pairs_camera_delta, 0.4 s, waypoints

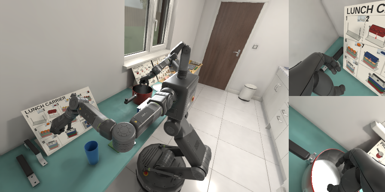R -5 -89 1258, -8 85 51, -83 -34 43, 32, tips 15 14 124, 15 79 126, 6 43 74, -10 41 66, -22 39 59. L -463 194 751, -18 75 63, 87 -18 46, 34, tips 15 -22 125, 24 -71 125, 7 -71 125, -10 -41 66, -22 -39 59. Base. Camera 764, 9 -85 -51

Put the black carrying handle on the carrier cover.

R: position x=+0 y=+0 z=+1 rotation rx=-0.1 ry=+0.0 rz=+0.0 grip=+1 thumb thumb_x=+0 thumb_y=-1 thumb_z=+0 index index_x=+0 index_y=+0 index_z=+0 middle middle_x=+0 middle_y=+0 middle_z=+0 ring ring_x=+0 ring_y=+0 ring_z=+0 little little_x=+0 little_y=+0 little_z=+0 | L: position x=+0 y=-1 z=+1 rotation rx=-0.1 ry=-0.1 rz=+0.1 grip=+1 thumb thumb_x=+0 thumb_y=+0 thumb_z=+0 index index_x=+0 index_y=+0 index_z=+0 middle middle_x=+0 middle_y=+0 middle_z=+0 ring ring_x=+0 ring_y=+0 ring_z=+0 little little_x=+0 little_y=+0 little_z=+0 | base forward=+12 left=+55 turn_left=-0.1
